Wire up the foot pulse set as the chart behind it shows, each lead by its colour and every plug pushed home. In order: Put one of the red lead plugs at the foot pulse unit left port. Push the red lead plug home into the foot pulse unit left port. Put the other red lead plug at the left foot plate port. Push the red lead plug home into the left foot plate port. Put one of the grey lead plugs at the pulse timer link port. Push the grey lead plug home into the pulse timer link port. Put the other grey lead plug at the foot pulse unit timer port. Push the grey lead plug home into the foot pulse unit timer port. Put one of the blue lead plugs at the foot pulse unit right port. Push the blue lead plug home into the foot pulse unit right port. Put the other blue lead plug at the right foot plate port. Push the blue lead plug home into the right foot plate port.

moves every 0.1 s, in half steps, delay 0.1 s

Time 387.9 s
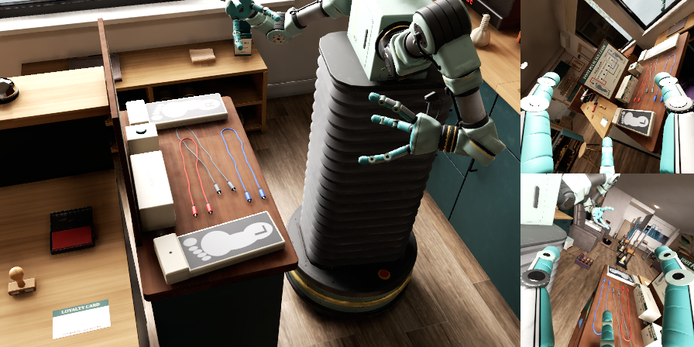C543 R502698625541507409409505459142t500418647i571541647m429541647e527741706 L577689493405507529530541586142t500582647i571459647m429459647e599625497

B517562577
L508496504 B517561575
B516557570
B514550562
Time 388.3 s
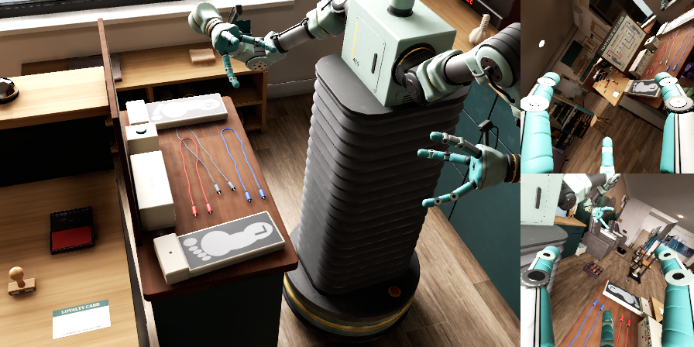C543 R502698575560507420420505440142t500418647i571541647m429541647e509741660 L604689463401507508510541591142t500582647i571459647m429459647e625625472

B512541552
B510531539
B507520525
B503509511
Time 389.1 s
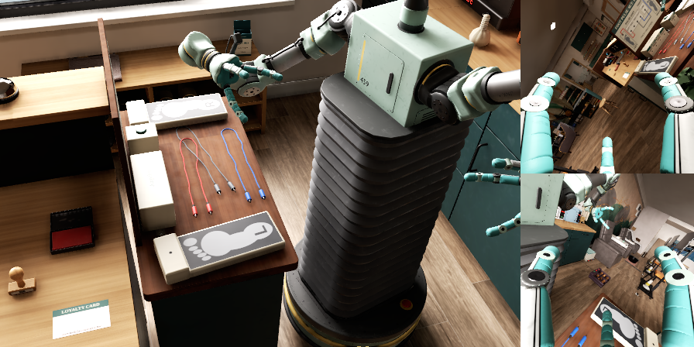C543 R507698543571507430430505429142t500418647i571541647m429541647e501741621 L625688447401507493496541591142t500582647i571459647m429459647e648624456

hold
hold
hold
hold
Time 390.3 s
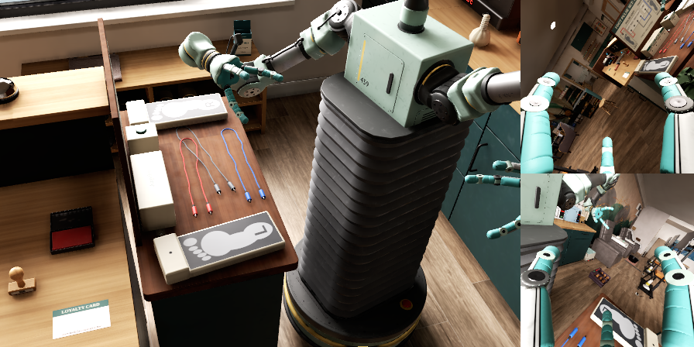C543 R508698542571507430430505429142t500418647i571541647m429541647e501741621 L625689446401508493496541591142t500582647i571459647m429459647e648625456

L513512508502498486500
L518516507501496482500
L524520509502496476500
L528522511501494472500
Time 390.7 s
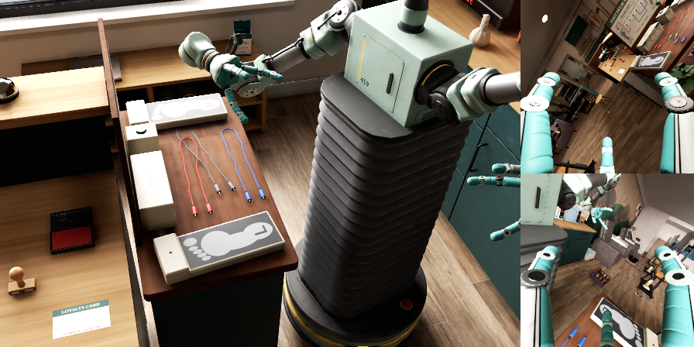C543 R508698542571507430430505429142t500418647i571541647m429541647e501741621 L627691447402515491498541591142t500582647i571459647m429459647e646625455

L535524514502496466500
L539524516503496463500e450518477
L546524518503496458500
L550524520503496453500
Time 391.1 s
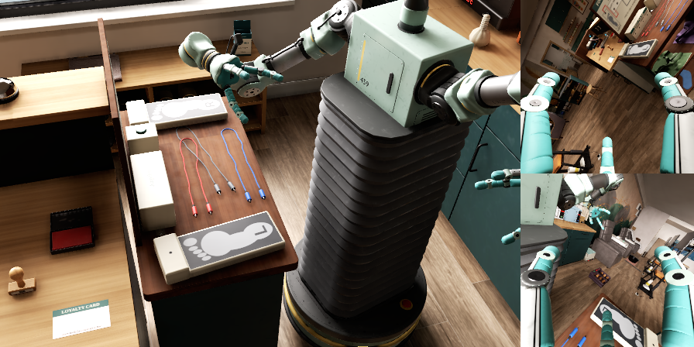C543 R508698542571507430430505429142t500418647i571541647m429541647e501741621 L633696448406532489503539592142t500582647i571459647m429459647e641627453

L555522524503496448500
L559516526504498445500
L564510529506498441500e430540470
L567502533507500435500e426548468
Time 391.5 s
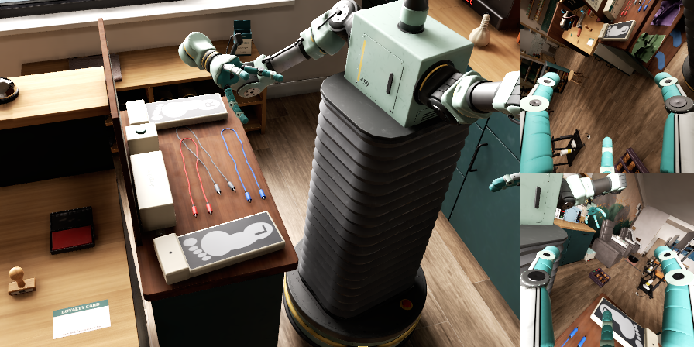C543 R507698542571507430430505429142t500418647i571541647m429541647e501741621 L642700451419557488511535593142t500582647i571459647m429459647e632631449

L568496534507502432500e425558466
L566486535509504428500e422562469
L566476535511506427500e423568470
L563464535513510423500e423576473
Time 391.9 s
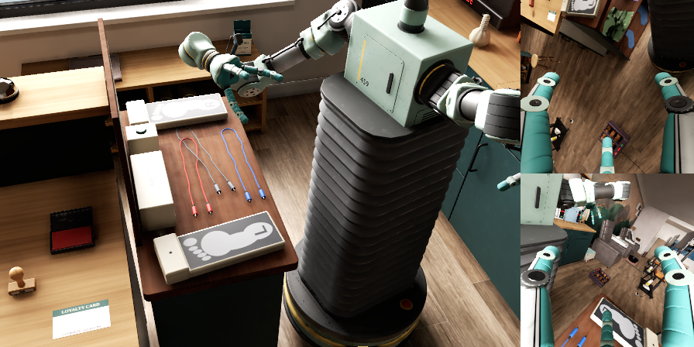C543 R507698542571507430430505429142t500418647i571541647m429541647e501741621 L653701456445583492523525594142t500582647i571459647m429459647e622638444

L559452536514512422500e425584473
L551442535516514418500e425592476
L541432532518516417500e429600478
L530424530522516416500e434608482
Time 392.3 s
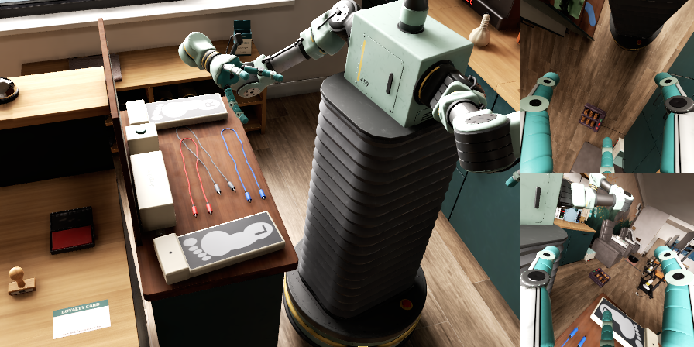C543 R507698542571507430430505429142t500418647i571541647m429541647e501741621 L663694461484599501536505593142t500582647i571459647m429459647e611650439

L517414530527512415500e444616485
L504404532534504415500e453622487
L485392534538490414500e466630488
L462382536542478412500e478632491
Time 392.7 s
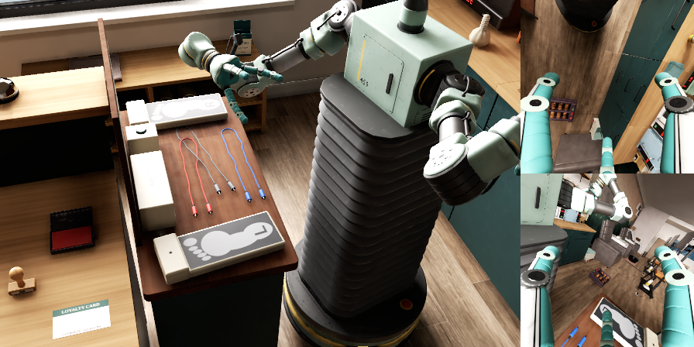C543 R507698542571507430430505429142t500418647i571541647m429541647e501741621 L667681466530594515536474589142t500582647i571459647m429459647e602667436

L436380535542466409500e495634494
L410384530540458406500
L382394523534454402500
L353408517530448396500e523628508
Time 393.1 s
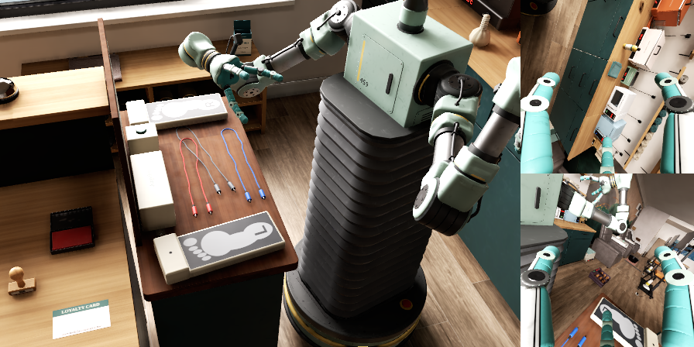C543 R507698542571507430430505429142t500418647i571541647m429541647e501741621 L658662472565564542500445583142t500582647i571459647m429459647e601687435

L324428514522442389500e537622510
L293456510513432380500
L265492503502428369500
L242538495492424359500
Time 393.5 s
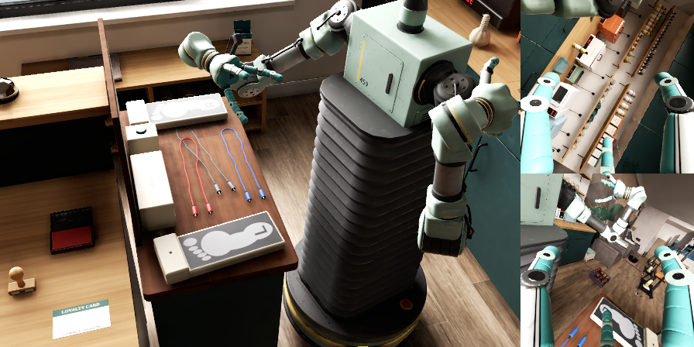C543 R507698542571507430430505429142t500418647i571541647m429541647e501741621 L631650474571514569444453568142t500582647i571459647m429459647e606706436

L230588489489424354500
L225632485491418367500
L227662481492408399500
L236672474487396442500e527530510
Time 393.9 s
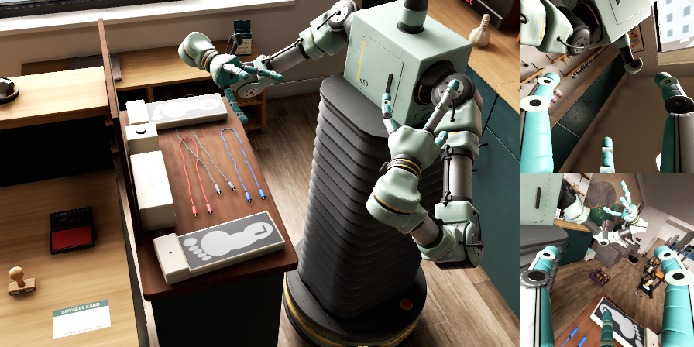C543 R507698542571507430430505429142t500418647i571541647m429541647e501741621 L588661473532476592408514536142t500582647i571459647m429459647e617720438

L255664463475392484500e511510504
L282648448460394513500e499496498
L311630434449404528500e490492497
L339614421441414534500e488490497
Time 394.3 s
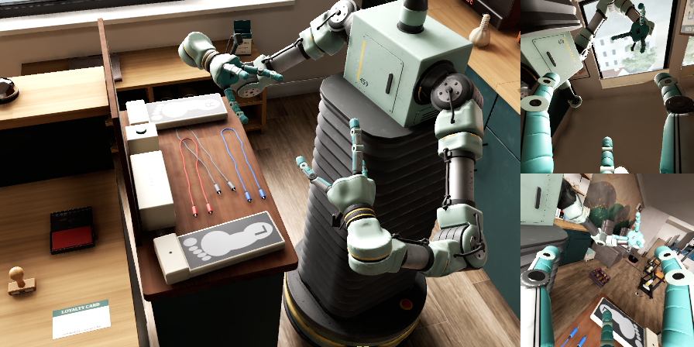C543 R507698542571507430430505429142t500418647i571541647m429541647e501741621 L548687468477485596405527481142t500582647i571459647m429459647e620724440

L361602414438426534500e485488496
L382590408437436532500e485486496
L402580408437444529500
L419572411438452524500
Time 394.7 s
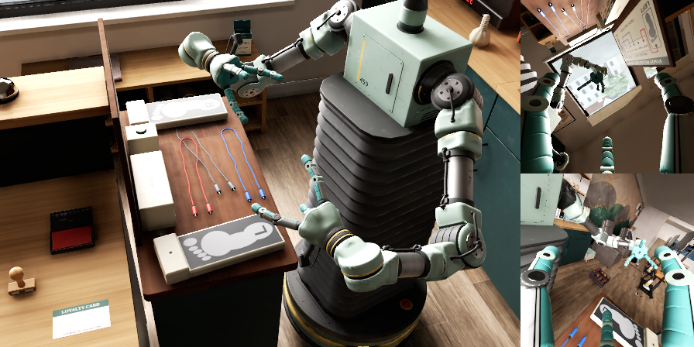C543 R507698542571507430430505429142t500418647i571541647m429541647e501741621 L526705454442507581418499442142t500582647i571459647m429459647e619723439

L435562416443460520500
L447550422448466517500
L460540433455474513500
L469534445462478509500
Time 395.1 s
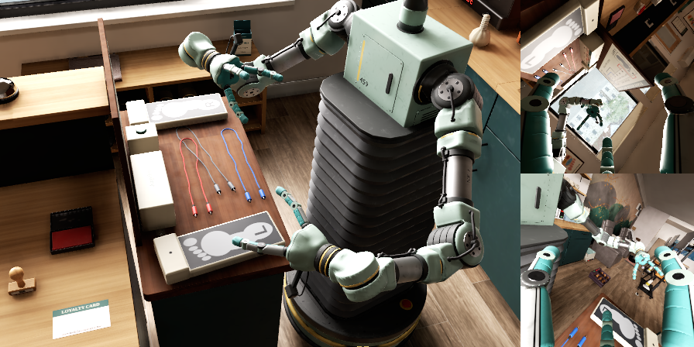C543 R507698542571507430430505429142t500418647i571541647m429541647e501741621 L515716441425521563434472431142t500582647i571459647m429459647e617722439

L478526457469484505500
L486518471478488504500
L492508483
hold
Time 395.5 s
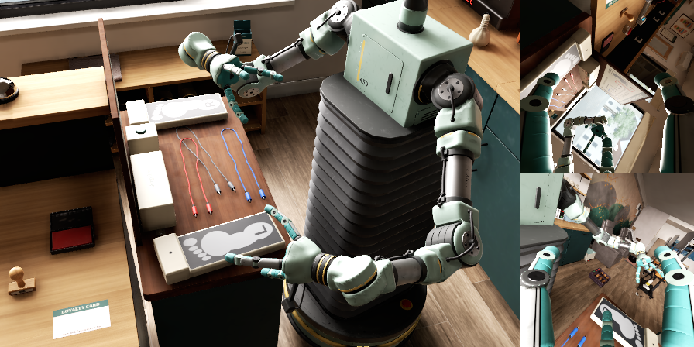C543 R507698542571507430430505429142t500418647i571541647m429541647e501741621 L511721433420528553441459431142t500582647i571459647m429459647e616721439

hold
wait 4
L504494505
L502492506
hold
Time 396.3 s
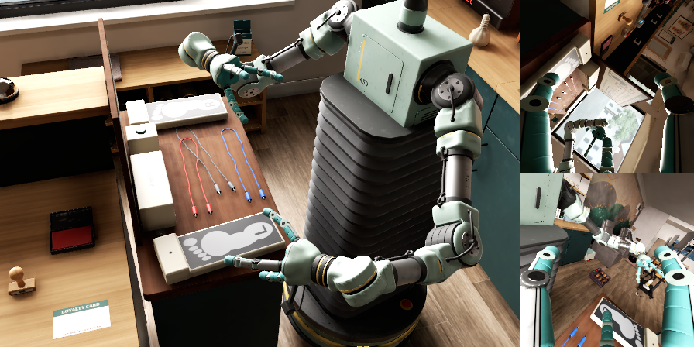C543 R507698542571507430430505429142t500418647i571541647m429541647e501741621 L510721433419528551441458431142t500582647i571459647m429459647e616721439

hold
hold
Rt500501500i499499500m501499500 L502496503
Ri496498501m504498501
Rt500519506i484491505m516491505
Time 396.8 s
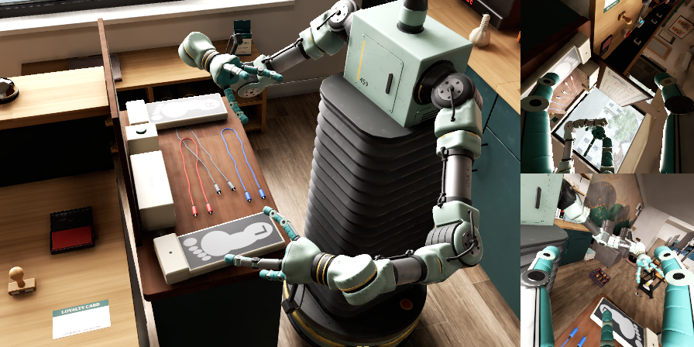C543 R507698542571507430430505429142t500419647i570540647m430540647e501741621 L510721433419528551442457431142t500582647i571459647m429459647e616721439

Rt500524507i484491505m516491505
Rt500524506i483490504m517490504
Rt500528501i483490502m517490502
Rt500531497i483490501m517490501
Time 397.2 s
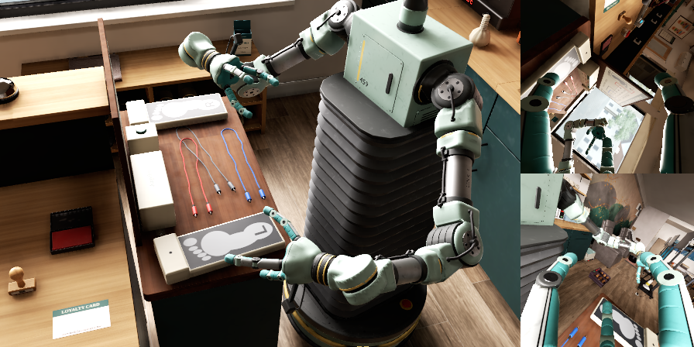C543 R507698542571507430430505429101t500444654i552530652m448530652e501741621 L510721433419528551442457431142t500582647i571459647m429459647e616721439

Rt500531495i483490500m517490500
Rt500530491i484490499m516490499
Rt500528488i486492498m514492498
Rt500526484i490494497m510494497
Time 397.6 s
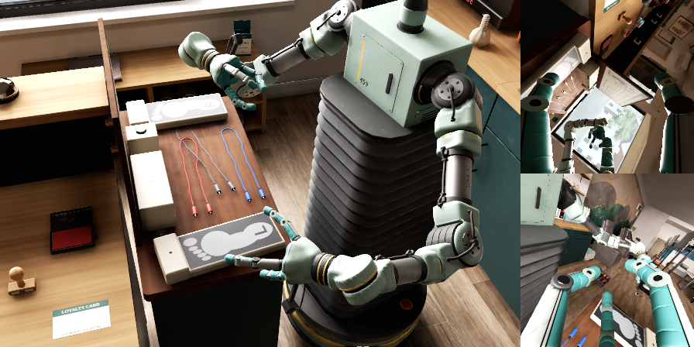C543 R507698542571507430430505429043t500485647i532518652m468518652e501741621 L510721433419528551442458431142t500582647i571459647m429459647e617721439

Rt500524482i493496497m507496497
Rt500521480i495497497m505497497
Rt500517482i495498497m505498497
Rt500514480
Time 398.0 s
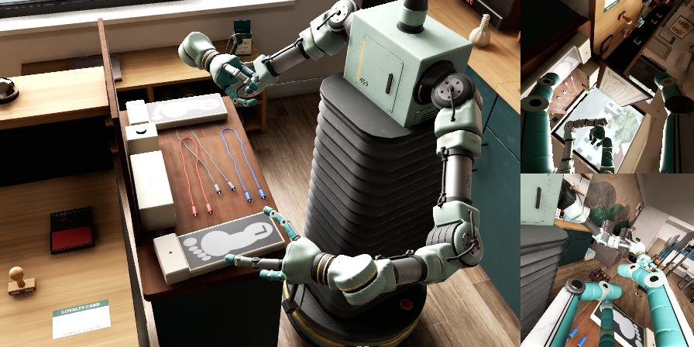C543 R507698542571507430430505429029t500516624i522513648m478513648e501741621 L510721433419528551442458431142t500582647i571459647m429459647e617721439

Rt500510484
Rt500505492
R504496505t500501496
Rt500500497
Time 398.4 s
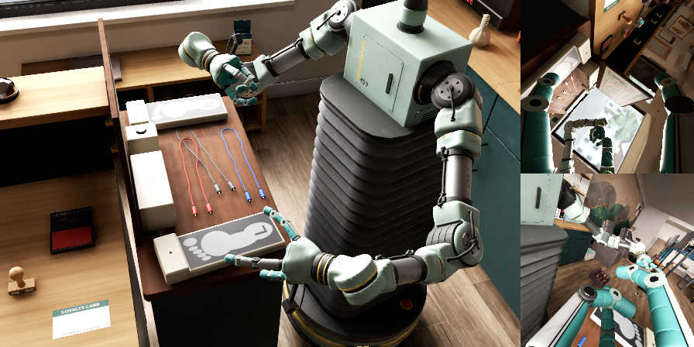C543 R507698542571507430430505429033t500528607i520512647m480512647e501741621 L510721433419528551442458431142t500582647i571459647m429459647e617721439

Rt500500497
Rt500500496
R501496504t500500496
Rt500500496
hold
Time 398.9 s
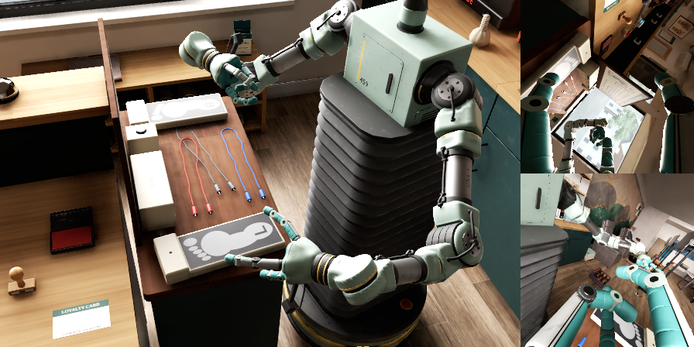C543 R508698542571507430430505429033t500528601i520512647m480512647e501741621 L510721433419528551442458431142t500582647i571459647m429459647e616721439

hold
Rt500500501
R504496502499500498500
R504492499499500496500
R506488498498500491500t500500502e499498498
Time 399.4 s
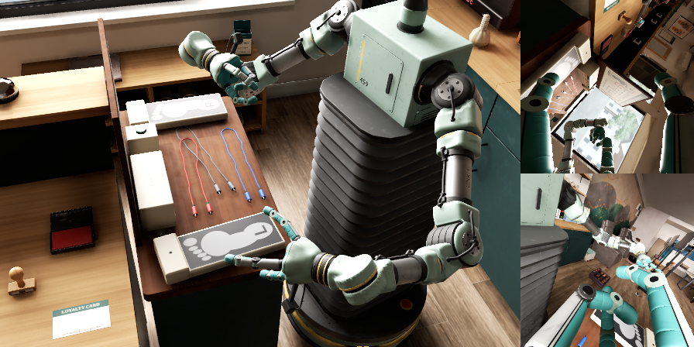C543 R508697542571507430430505429033t500528600i520512647m480512647e501741621 L510721433419528551442458431142t500582647i571459647m429459647e616721439

R505482496499500486500e497496502
R505476494498500481500t500501502e495494504
R504468492499500476500e495494504
R506462491499498471500e496496501
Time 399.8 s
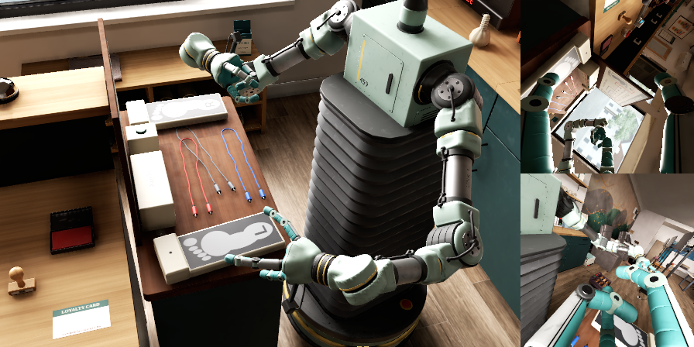C543 R508695541572501430431510429034t500528602i520512647m480512647e501741621 L510721433419528551442458431142t500582647i571459647m429459647e616721439

R504456489498498464500e497496502
R502452486499498458500e498496501
R498446487500498450500e498496504
R492442486503498443500e498496504
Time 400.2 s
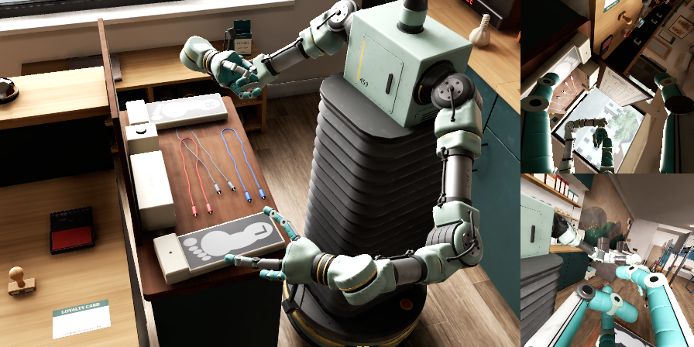C543 R509688539571487431434523428034t500529602i520512647m480512647e501740622 L510721433419528551442458431142t500582647i571459647m429459647e616721439

R484438485504496435500e498498504
R477436482506494428500e498496504
R466436481509494421500e498496504
R454440479511492414500e498496504
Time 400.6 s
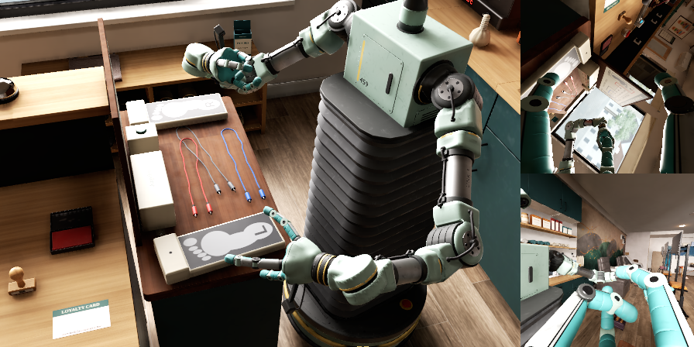C543 R506678536565465432448545427034t500529602i520512647m480512647e501740623 L510721433419528551442458431142t500582647i571459647m429459647e617721439

R442446476515490406500e499498506
R429456471518488400500e499498506
R415470466521486394500e498496507
R403488460524486388500e498496507
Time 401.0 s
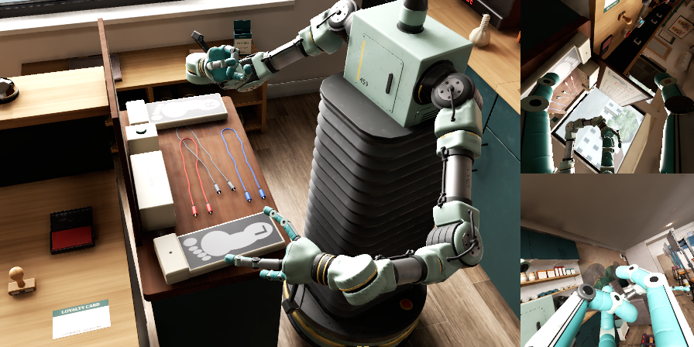C543 R496669532546443431481569430034t500529602i520512647m480512647e500739624 L510721433419528551442458431142t500582647i571459647m429459647e617721439

R397510455527484383500e498496507
R390534450531484377500e499498508
R389562445533484373500e499498508
R391590444536486371500
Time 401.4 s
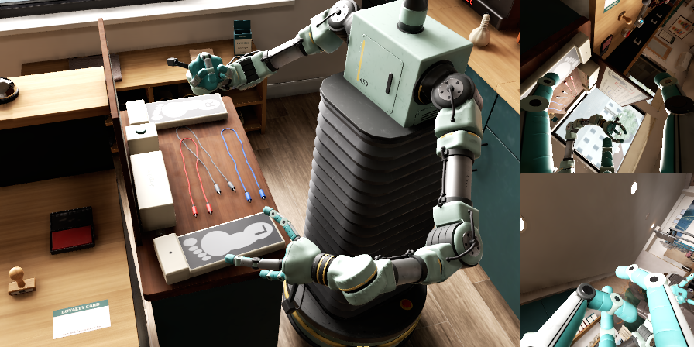C543 R479670524513436425534574442034t500529602i520512647m480512647e500738626 L510721433419528551442458431142t500582647i571459647m429459647e616721439

R400618442539486369500
R411642444541488367500
R426660451541490367500
R443674457540494370500
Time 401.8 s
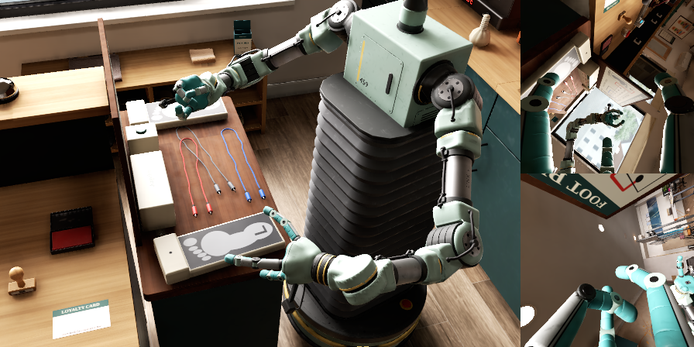C543 R462689514480456413581542460034t500529602i520512647m480512647e500738628 L510721433419528551442458431142t500582647i571459647m429459647e616721439

R462682466542498372500e498496497
R482686476542502376500
R502684486543504381500
R521676494544506388500
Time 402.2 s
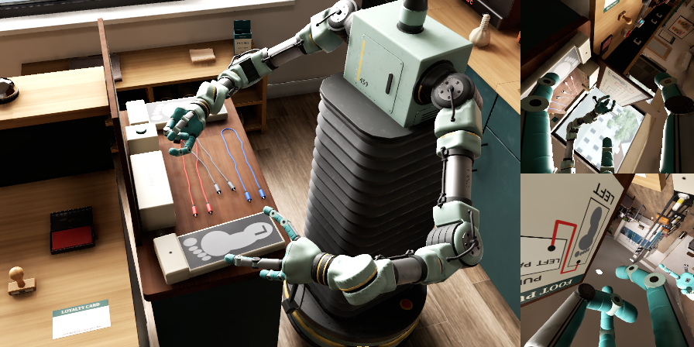C543 R455718508464496407593488465034t500529602i520512647m480512647e500737628 L510721433419528551442457431142t500582647i571459647m429459647e617721439

R532662503543508391500
R537640510542512396500
R537616513539516401500
R534590515536520411500
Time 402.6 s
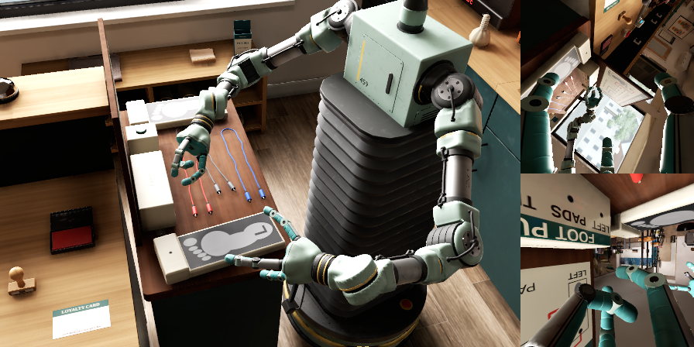C543 R459745508470537412571448453034t500529602i520512647m480512647e499736627 L510721433419528551442458431142t500582647i571459647m429459647e617721439

R528566514532524419500
R524546515529526429500
R518530514526526438500
R515520514524526445500e484476465
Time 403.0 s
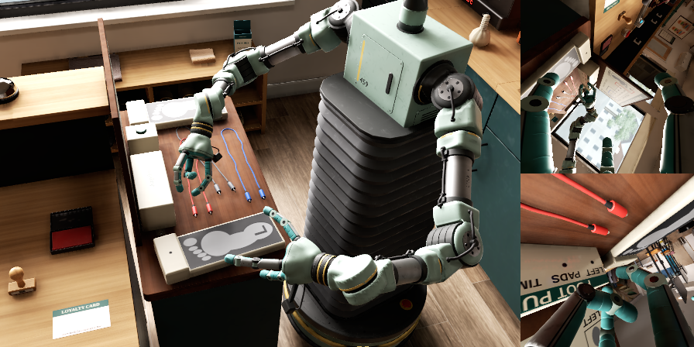C543 R464757511481562424538433436034t500529602i520512647m480512647e496733623 L510721433419528551442458431142t500582647i571459647m429459647e617721439

R512512513523524453500e487478465
R511508512520522460500
R511504512519520466500
R510500510516518471500
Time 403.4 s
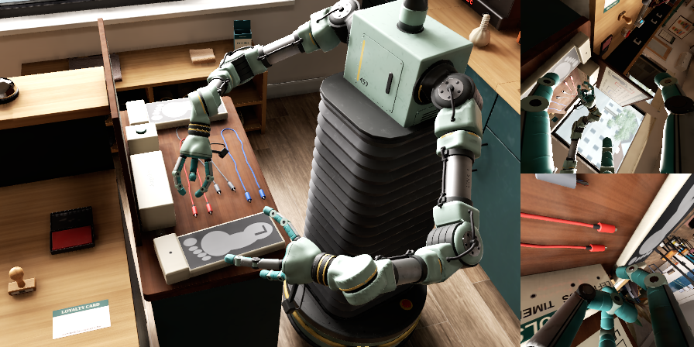C543 R466760512489574434512435425034t500529602i520512647m480512647e493729619 L510721433419528551442458431142t500582647i571459647m429459647e617721439

R508498511512516476500
R507498510511512482500
R506498508508510487500
R505498506506506491500
